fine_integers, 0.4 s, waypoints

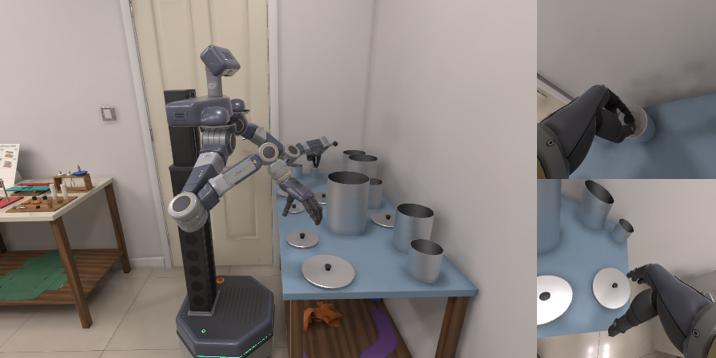R 373 -341 944, 0 0 -100, 94 -34 0, 96, tips 15 -12 123, 21 106 124, 4 106 125, -13 107 122, -28 104 102. L 510 595 847, 3 25 -97, 39 -89 -22, 7, tips 15 -30 124, 16 -60 125, 7 -45 63, -10 -43 56, -22 -41 51. Base. Camera 324 -1205 1378, -6 94 -33, 100 6 -3
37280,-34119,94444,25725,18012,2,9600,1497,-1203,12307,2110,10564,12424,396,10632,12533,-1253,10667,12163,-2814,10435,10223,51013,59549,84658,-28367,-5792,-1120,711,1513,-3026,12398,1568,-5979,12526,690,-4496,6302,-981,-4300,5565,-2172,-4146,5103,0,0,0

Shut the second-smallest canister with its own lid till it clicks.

37286,-34107,94442,25731,18015,10,9600,1492,-1200,12307,2112,10562,12425,393,10631,12533,-1256,10666,12164,-2816,10434,10224,50696,60228,84436,-28377,-5800,-1117,0,1730,-4438,11989,1773,-4675,12099,687,-4499,6295,-993,-4327,5545,-2134,-4146,5104,1,-3,3
